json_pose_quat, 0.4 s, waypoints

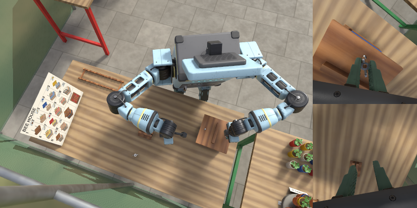R 419 -250 280, 0 0 -100, 100 0 0, 34. L 422 124 186, 1 -1 -100, 100 -5 1, 16. Base. Camera 659 -291 1540, -34 -1 -94, 7 100 -3
{"right": {"position": [0.419, -0.250, 0.280], "rotation": [0.001, -0.708, -0.706, 0.001], "gripper": 0.034}, "left": {"position": [0.422, 0.124, 0.186], "rotation": [0.005, 0.724, 0.690, 0.001], "gripper": 0.016}, "base": [0.000, 0.000, 0.000]}

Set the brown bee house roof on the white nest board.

{"right": {"rotation": [0.001, -0.708, -0.707, 0.001]}, "left": {"position": [0.422, 0.124, 0.169], "rotation": [0.004, 0.703, 0.712, -0.001], "gripper": 0.000}}
